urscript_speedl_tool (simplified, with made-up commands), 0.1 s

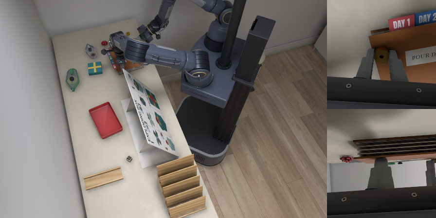R -181 1350 1302, -78 50 -37, 43 0 -90, 0. L -231 1347 1118, 0 100 0, -10 0 100, 24. Base. Camera 1394, 0 85 52, 100 0 0

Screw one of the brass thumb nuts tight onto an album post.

right: speedl(in_tool([0.000, 0.000, 0.000, 0.00, 0.00, 0.00]), a=5)
right: rq_move(254)
left: speedl(in_tool([0.000, -0.003, 0.000, 0.01, -0.02, 2.15]), a=5)
left: rq_move(213)
set_base([0.000, 0.000, 0.00])
